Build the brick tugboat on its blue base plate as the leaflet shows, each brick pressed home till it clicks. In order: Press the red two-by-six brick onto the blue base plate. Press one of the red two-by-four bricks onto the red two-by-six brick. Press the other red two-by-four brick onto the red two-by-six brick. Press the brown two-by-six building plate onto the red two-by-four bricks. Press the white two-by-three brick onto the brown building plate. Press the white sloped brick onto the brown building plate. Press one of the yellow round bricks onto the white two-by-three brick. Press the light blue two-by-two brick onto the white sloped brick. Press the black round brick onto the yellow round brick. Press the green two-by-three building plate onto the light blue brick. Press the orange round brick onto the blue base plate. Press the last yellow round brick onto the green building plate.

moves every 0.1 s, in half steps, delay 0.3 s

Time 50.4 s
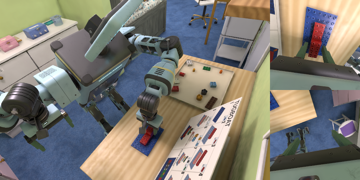C546 R414626321501600500434501425110e342601318 L501670348500600501418500557047e533602417

R501500502 L543474572500524500500
L549492585500530500500
L554502590500534500500
L553506590500536500500
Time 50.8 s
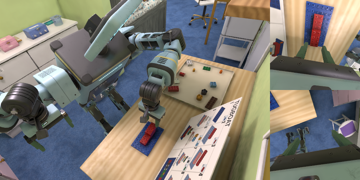C546 R413626321501600500434501425110e342601318 L506662358500600500425500566047e539596427

L553510590500534500500e542504591
L553512590502534499500
L552514588502534499500
L550514589501534502500
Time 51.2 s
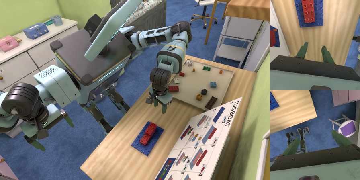C546 R414626321501600500434501425110e342601318 L518663378500600499445501583047e551597447

L550516589500534500500
L552516588502534499500e512518601
L551516586502534499500e504514602
L548514583500534500500
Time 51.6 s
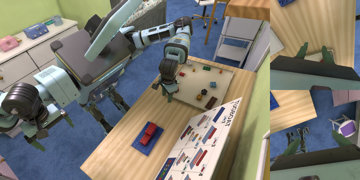C546 R414626321501600500434501425110e342601318 L530666397500600499469501595047e557602469

L539512569500534500500
L532510553502534499500
L522506535502526499500
L514504523500516500500
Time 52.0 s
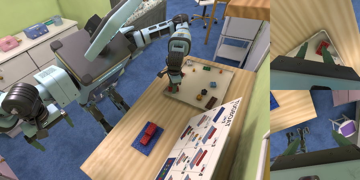C546 R414626321501600500434501425110e342601318 L540669415500600499494501600047e557606490

L506502511500508500500
hold
hold
hold
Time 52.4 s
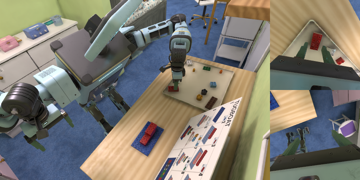C546 R414626321501600500434501425110e342601318 L543670421500600500509500600047e556608497

hold
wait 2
L500512500
L499522498
L499524498
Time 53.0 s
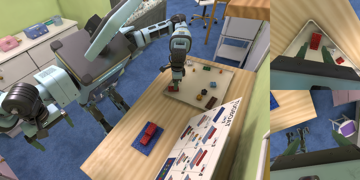C546 R414626321501600500434501425110e342601318 L543670421500600500509500600047e556608496

L500522500
L500518500
L500512500
L500506500
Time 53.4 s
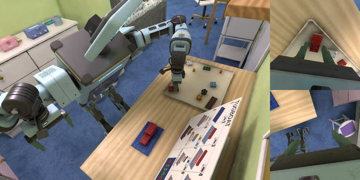C546 R414626321501600500434501425110e342601318 L543675421500600500509500600047e557610496

hold
hold
L500500500500500500460
L500500500500500500460
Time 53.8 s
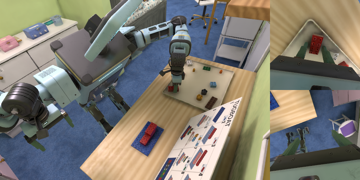C546 R414626321501600500434501425110e342601318 L543677421500600500509500600047e557611496

L500500500500500500460
L500500500500500500468
L500496500
L500480500
L497462497e497478497
